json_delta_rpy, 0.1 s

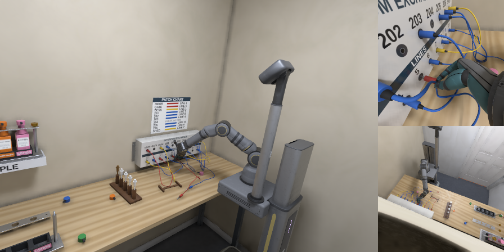R 620 148 103, 71 17 -68, -1 -97 -26, 0, tips 9 35 105, 13 51 105, 5 37 62. Base. Camera -504 1165 777, 68 -68 -26, -68 -73 11

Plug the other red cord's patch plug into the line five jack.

{"arm": {"position": {"x": 3.6, "y": -0.2, "z": 0.1}, "thumb": {"thumb_x": 0.4, "thumb_y": 6.5, "thumb_z": -3.1}, "index": {"index_x": 0.9, "index_y": -6.5, "index_z": -2.9}, "middle": {"middle_x": 0.0, "middle_y": 0.3, "middle_z": -1.9}}}
